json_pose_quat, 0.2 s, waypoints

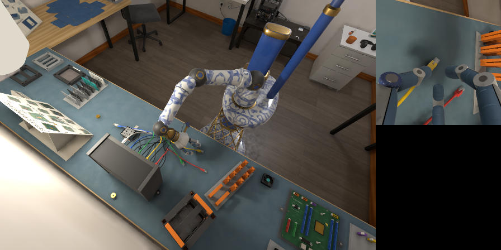R 496 -142 55, -26 70 -67, 67 63 40, 25, tips 0 -20 147, 18 10 146, -18 10 147. Base. Camera 903 -55 953, -49 -18 -85, -44 89 7
{"arm": {"position": [0.496, -0.142, 0.055], "rotation": [0.258, -0.293, -0.864, -0.317], "gripper": 0.025, "thumb": [0.000, -0.020, 0.147], "index": [0.018, 0.010, 0.146], "middle": [-0.018, 0.010, 0.147]}, "base": [0.000, 0.000, 0.000]}

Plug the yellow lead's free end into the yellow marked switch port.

{"arm": {"position": [0.491, -0.136, 0.050], "rotation": [0.218, -0.285, -0.875, -0.325], "middle": [-0.017, 0.010, 0.147]}}
